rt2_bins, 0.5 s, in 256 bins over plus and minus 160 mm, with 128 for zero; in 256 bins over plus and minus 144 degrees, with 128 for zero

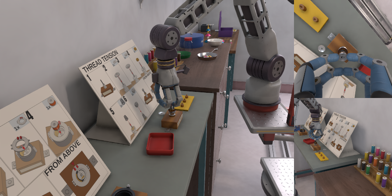R 761 334 77, 0 0 -100, -50 87 0, 16, tips 18 -16 130, 18 16 130, -18 6 128, -18 -6 128. Base. Camera 729 1150 484, 12 -90 -41, -99 -10 -7

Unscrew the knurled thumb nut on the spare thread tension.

0 116 134 128 128 128 180 253 128 128 128 128 128 128 128 128 128 128 128 128 128 128 128
